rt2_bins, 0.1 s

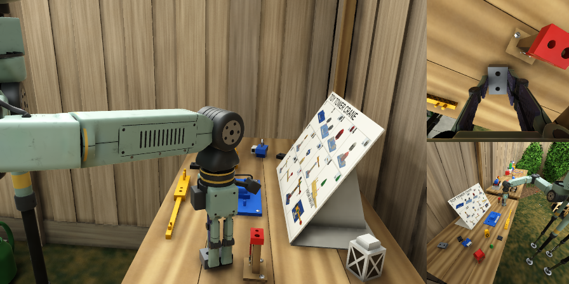R 700 14 769, 0 0 -100, 58 -82 0, 35. Base. Camera 851 -527 1173, -27 91 -31, 96 29 1

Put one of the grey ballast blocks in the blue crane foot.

0 128 128 132 128 128 128 192 128 128 128
